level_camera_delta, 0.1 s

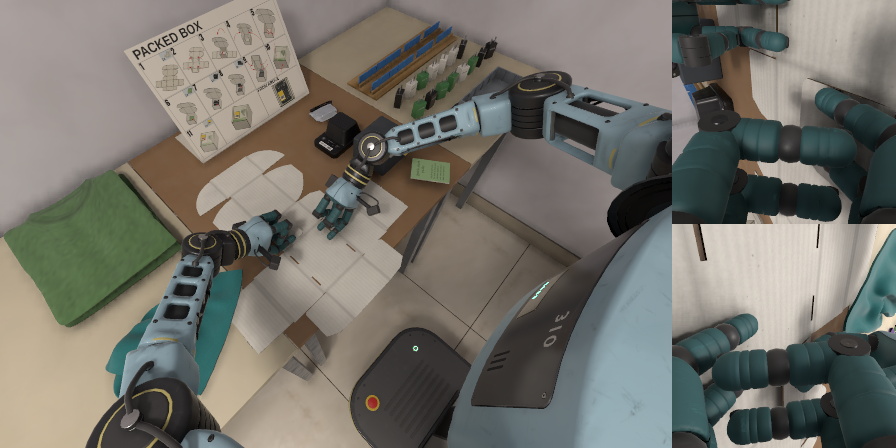R -49 622 347, -55 62 -56, -43 -78 -45, 0, tips 17 -24 132, 19 -21 85, -19 -21 85, -19 -26 130. L -126 614 358, 58 55 60, -38 84 -40, 0, tips 18 27 131, 19 21 84, -19 21 84, -19 24 131. Base. Camera 654, -2 86 51, 100 2 0

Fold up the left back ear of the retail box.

R499505499499500500501t498484501i500500500m500500500r500486501 L501504502500500500509t499520500i500500500m500500500r500500500 B500500500
